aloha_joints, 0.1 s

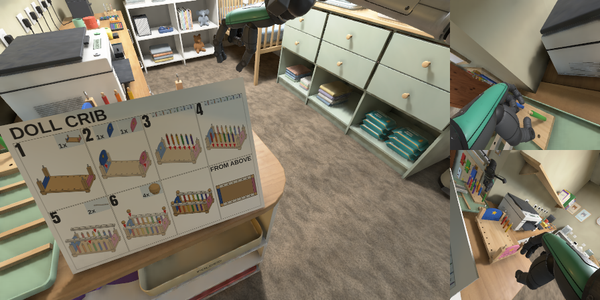R joints 109 10 -88 53 123 -51 -35, 653 107 259, 10 28 -96, 34 89 29, 34, tips 15 22 124, 24 71 125, 6 71 125, -10 40 66, -21 39 60. L joints -29 116 7 59 88 -57 77, 473 750 130, 2 2 -100, -7 -100 -2, 17, tips 17 -25 106, 17 -70 108, 7 -43 74, -10 -40 66, -21 -40 59. Torso joints 190. Base. Head 11 34. Camera 170 18 458, 69 16 -71, 19 -98 -4
[-0.508, 2.025, 0.125, 1.024, 1.542, -1.002, 1.350, 0.17, 0.017, -0.025, 0.106, 0.017, -0.070, 0.108, 0.007, -0.043, 0.074, -0.010, -0.040, 0.066, -0.021, -0.040, 0.059, 1.911, 0.179, -1.532, 0.917, 2.140, -0.886, -0.610, 0.35, 0.015, 0.022, 0.124, 0.024, 0.071, 0.125, 0.006, 0.071, 0.125, -0.010, 0.040, 0.066, -0.021, 0.039, 0.060, 0.190, 0.000, 0.000, 0.000, 0.199, 0.599]

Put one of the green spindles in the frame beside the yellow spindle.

[-0.568, 2.021, 0.138, 1.020, 1.542, -0.965, 1.377, 0.18, 0.017, -0.025, 0.106, 0.018, -0.069, 0.108, 0.007, -0.044, 0.073, -0.010, -0.040, 0.066, -0.021, -0.040, 0.059, 1.911, 0.178, -1.531, 0.914, 2.140, -0.887, -0.610, 0.35, 0.015, 0.022, 0.124, 0.024, 0.071, 0.125, 0.006, 0.071, 0.125, -0.010, 0.040, 0.066, -0.021, 0.039, 0.060, 0.190, 0.000, 0.000, 0.000, 0.199, 0.599]
